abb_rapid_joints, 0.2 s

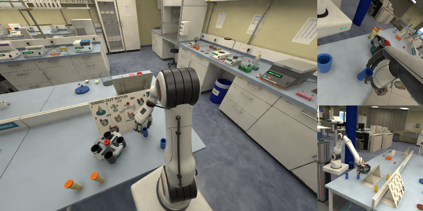R joints 20 17 116 9 85 -162, 459 -28 95, 0 0 -100, -18 98 0, 34, tips 22 40 176, 34 95 178, 8 95 177, -14 57 86, -30 56 77. Torso joints 537. Base. Camera 13 114 759, 63 -37 -68, -50 -86 0
MoveAbsJ [19.6,17.0,115.5,9.2,84.8,-162.3], vmax, fine, tool0;
g_MoveTo 33.7;
Set_thumb [21.8,40.1,175.9];
Set_index [33.7,94.8,177.7];
Set_middle [8.4,95.4,177.4];
Set_ring [-13.8,57.1,86.1];
Set_little [-29.6,56.5,77.3];
Set_torso [537.4];
Set_base [0.0,0.0,0.0];

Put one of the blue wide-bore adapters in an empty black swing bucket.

MoveAbsJ [19.5,15.3,115.0,8.0,87.1,-161.9], vmax, fine, tool0;
g_MoveTo 18.8;
Set_thumb [22.8,57.1,171.9];
Set_index [32.7,84.8,175.7];
Set_middle [8.4,85.4,174.4];
Set_ring [-13.8,58.2,82.1];
Set_little [-29.6,57.5,74.3];
Set_base [-0.2,0.0,0.0];
